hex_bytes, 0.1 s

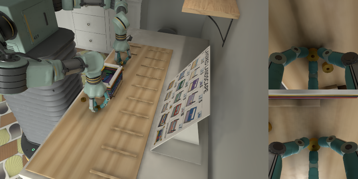R -146 647 616, 0 100 0, 69 0 -73, 19, tips 0 -17 146, 16 9 146, -15 10 146. L -56 647 981, 0 100 0, 100 0 -9, 19, tips 0 17 146, 16 -9 147, -14 -8 146. Base. Camera 1499, 2 66 75, 100 -3 0

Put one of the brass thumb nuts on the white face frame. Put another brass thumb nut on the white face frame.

8567F36E07FE800712F7A80080080080080080080080080077F7757208038025CDF8D800800800800800800800800800800800800
